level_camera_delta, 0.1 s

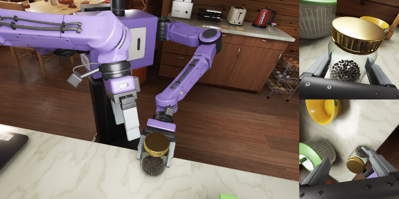R -31 313 288, 21 91 -36, -38 42 82, 94. L 52 465 296, -21 34 -91, -97 1 23, 82. Camera 523, 5 62 79, 100 -9 0

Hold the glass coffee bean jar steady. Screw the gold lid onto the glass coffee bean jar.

R474489495465474487500 L544505500500495500480
